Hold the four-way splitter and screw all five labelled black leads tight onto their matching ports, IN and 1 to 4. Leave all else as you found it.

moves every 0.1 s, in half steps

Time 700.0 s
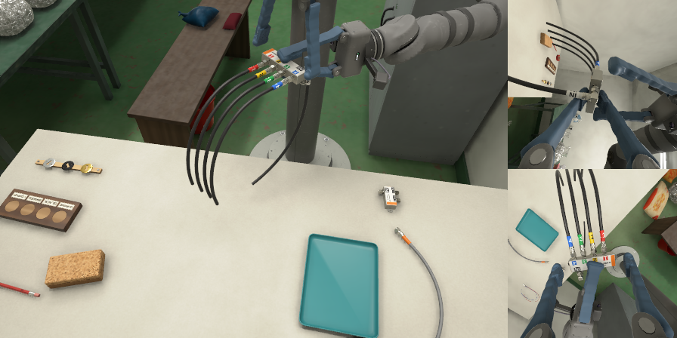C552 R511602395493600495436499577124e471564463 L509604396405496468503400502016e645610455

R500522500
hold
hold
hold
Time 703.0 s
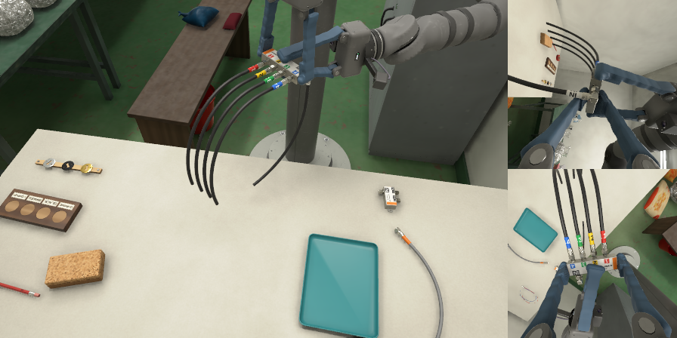C552 R511605395493600495436499577097e470566463 L509604396405496468503400502016e645610455

hold
hold
hold
hold
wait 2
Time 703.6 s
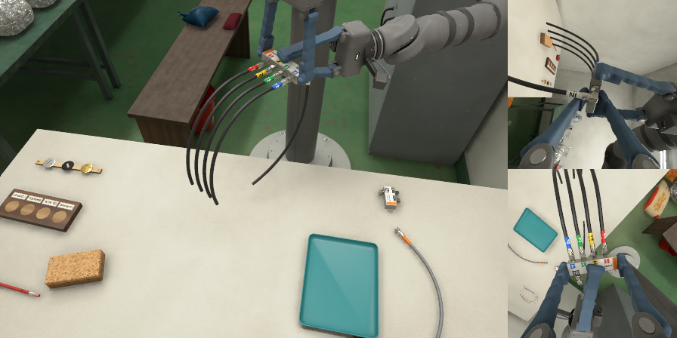C552 R511605395493600495436499577097e470566463 L509604396405496468503400502016e645610455

hold
hold
hold
hold
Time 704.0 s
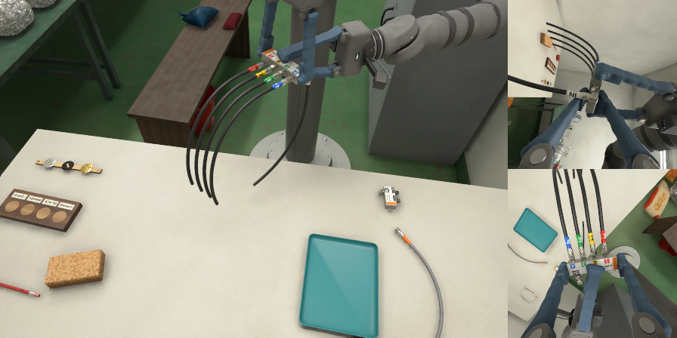C552 R511605395493600495436499577097e470566463 L509604396405496468503400502016e645610455

hold
hold
hold
hold
hold
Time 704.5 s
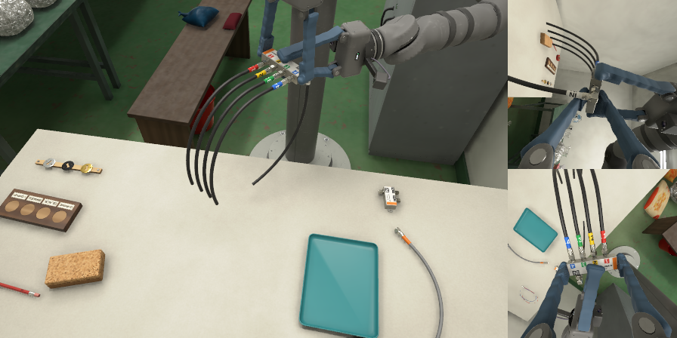C552 R511605395494600495436499577097e470566463 L509604396405496468503400502016e645610455

hold
hold
hold
hold
hold
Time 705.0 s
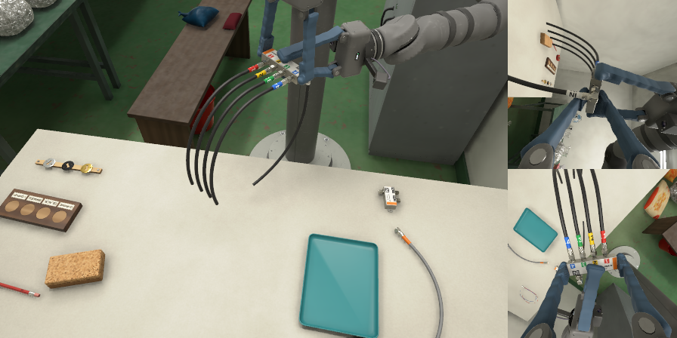C552 R511605395494600495436499577097e470566463 L509604396405496468503400502016e645610455

hold
hold
hold
hold
hold
